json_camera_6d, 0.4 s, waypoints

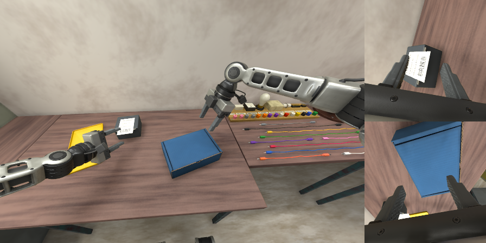R 102 0 506, -34 75 57, 34 66 -67, 72. L -278 66 533, 35 -26 90, 10 96 25, 55. Base. Camera 539, 0 -72 -69
{"right": {"position": [0.102, 0.000, 0.506], "rotation": [0.878, 0.033, 0.478, 0.338, 0.665, -0.666], "gripper": 0.072}, "left": {"position": [-0.278, 0.066, 0.533], "rotation": [0.930, -0.003, -0.369, 0.100, 0.964, 0.245], "gripper": 0.055}, "base": [0.000, 0.000, 0.000]}

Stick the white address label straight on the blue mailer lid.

{"right": {"position": [0.102, 0.000, 0.506], "rotation": [0.878, 0.033, 0.477, 0.337, 0.665, -0.666], "gripper": 0.072}, "left": {"position": [-0.287, 0.047, 0.603], "rotation": [0.929, -0.002, -0.369, 0.099, 0.964, 0.245], "gripper": 0.056}, "base": [0.000, 0.000, 0.000]}
